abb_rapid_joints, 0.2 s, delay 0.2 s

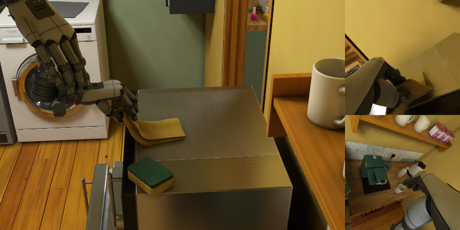R joints 110 13 -83 100 -106 96 -95, 436 43 327, 0 0 -100, 100 0 0, 96, tips 15 -12 123, 21 106 124, 4 106 125, -13 107 122, -28 104 102. L joints -24 33 -27 133 -57 -96 88, 307 306 66, 33 45 -83, -48 -68 -56, 4, tips 15 -34 125, 21 -54 126, 4 -53 126, -13 -47 122, -27 -49 109. Torso joints 926. Camera 1088 -380 700, -58 63 -52, 74 67 -2
T_ROB_R: MoveAbsJ [110.1,13.4,-82.9,100.0,-105.7,95.7,-95.2], vmax, fine, tool0;
T_ROB_R: g_MoveTo 96.0;
T_ROB_R: Set_thumb [14.9,-12.0,123.1];
T_ROB_R: Set_index [21.1,105.6,124.2];
T_ROB_R: Set_middle [3.9,106.3,125.3];
T_ROB_R: Set_ring [-12.6,106.7,121.6];
T_ROB_R: Set_little [-28.2,104.3,102.2];
T_ROB_L: MoveAbsJ [-24.4,32.9,-27.4,132.7,-56.7,-96.4,87.7], vmax, fine, tool0;
T_ROB_L: g_MoveTo 4.1;
T_ROB_L: Set_thumb [14.5,-34.2,125.3];
T_ROB_L: Set_index [20.9,-53.9,126.1];
T_ROB_L: Set_middle [4.2,-52.6,126.1];
T_ROB_L: Set_ring [-12.9,-46.8,122.1];
T_ROB_L: Set_little [-27.1,-48.7,108.8];
Set_torso [926.3];

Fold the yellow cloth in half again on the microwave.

T_ROB_L: MoveAbsJ [-20.1,34.5,-10.2,140.6,-25.4,-100.2,74.3], vmax, fine, tool0;
T_ROB_L: g_MoveTo 0.0;
T_ROB_L: Set_thumb [15.6,-44.6,122.5];
T_ROB_L: Set_index [20.5,-48.7,124.4];
T_ROB_L: Set_middle [4.4,-49.8,124.9];
T_ROB_L: Set_ring [-12.7,-47.1,121.9];
T_ROB_L: Set_little [-27.8,-49.5,109.7];
